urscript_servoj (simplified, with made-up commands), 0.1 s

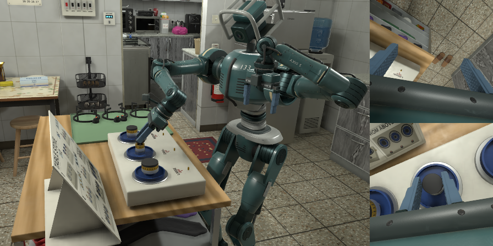R joints 92 3 -99 73 -124 90 103, 595 -18 139, 55 -32 -77, -50 -87 1, 34. L joints 113 72 -76 129 120 -113 63, 289 284 297, 0 0 -100, 1 100 0, 110. Torso joints 416. Base. Camera 1191 970 632, -60 -72 -35, -78 62 4
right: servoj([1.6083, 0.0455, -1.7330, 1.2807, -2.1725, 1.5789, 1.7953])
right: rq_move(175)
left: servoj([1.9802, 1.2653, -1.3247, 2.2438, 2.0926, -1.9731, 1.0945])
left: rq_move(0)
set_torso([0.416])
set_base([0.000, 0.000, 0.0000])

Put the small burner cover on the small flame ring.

right: servoj([1.5999, 0.0444, -1.7383, 1.2794, -2.1784, 1.5731, 1.8007])
right: rq_move(195)
